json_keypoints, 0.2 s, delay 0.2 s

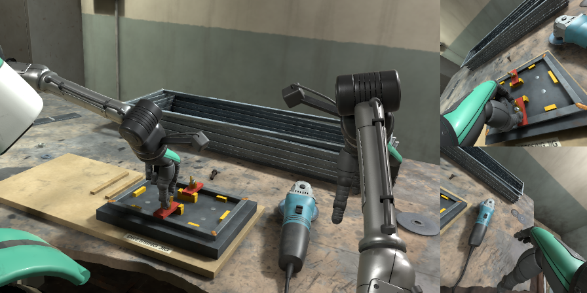R 609 -346 204, 0 1 -100, 100 5 0, 96, tips 15 -12 123, 21 106 124, 4 106 125, -13 107 122, -28 104 102. L 580 16 86, -1 0 -100, -91 -41 1, 8, tips 19 -31 124, 15 -64 126, 7 -44 75, -10 -40 66, -22 -39 59. Base. Camera 6 -509 500, 77 53 -35, 59 -80 7
{"right": {"points": [609.0, -348.0, 323.5, 550.8, -348.9, 203.6, 666.7, -343.6, 203.4], "thumb": [15.0, -12.1, 123.1], "index": [21.1, 105.7, 124.2], "middle": [4.0, 106.3, 125.3], "ring": [-12.5, 106.7, 121.6], "little": [-28.1, 104.4, 102.2]}, "left": {"points": [580.8, 16.0, 206.1, 567.1, 10.2, 86.2, 592.6, 21.5, 86.0], "thumb": [19.4, -31.1, 124.3], "index": [15.0, -63.9, 125.7], "middle": [6.6, -44.0, 74.6], "ring": [-9.9, -40.0, 65.8], "little": [-21.6, -38.8, 59.3]}, "base": [0.0, 0.0, 0.000]}

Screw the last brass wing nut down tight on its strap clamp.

{"right": {"points": [609.2, -348.1, 323.2, 551.0, -348.9, 203.3, 666.9, -343.7, 203.2]}, "left": {"points": [581.0, 14.4, 206.4, 569.9, 13.3, 86.5, 589.9, 14.5, 86.3], "thumb": [16.4, -45.3, 120.2], "index": [18.0, -47.8, 120.7], "middle": [6.7, -44.1, 70.0], "ring": [-9.8, -40.0, 61.7], "little": [-20.1, -38.8, 55.1]}, "base": [-0.1, 0.1, 0.000]}
